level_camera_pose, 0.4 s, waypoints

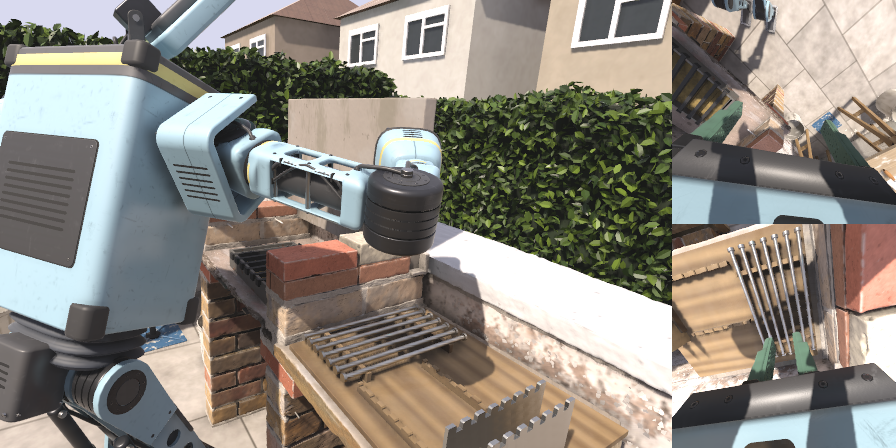R 131 264 821, -1 100 1, -52 -1 86, 26. L -563 105 1219, 0 100 0, -91 0 41, 110. Base. Camera 506, 1 26 97, 100 -5 0
R533566455499600501448499586026 L359526555500600500409500541110 B500500500

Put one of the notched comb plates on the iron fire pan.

R545573422499600500448500586026
